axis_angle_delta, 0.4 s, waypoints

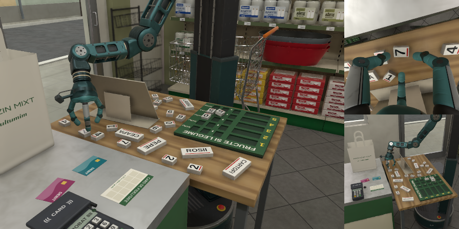R 544 97 43, 0 0 -100, -25 -97 0, 59, tips 0 -38 153, 33 19 152, -33 19 152. Base. Camera 777 1031 500, -49 -76 -42, -84 54 0

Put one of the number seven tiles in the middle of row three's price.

position: 0.2 0.1 -2.3; rotation: 0.00 0.00 1.00 1.0; thumb: 0.0 0.0 0.0; index: 0.0 0.0 0.0; middle: 0.0 0.0 0.0
base: 0.0 0.0 0.0
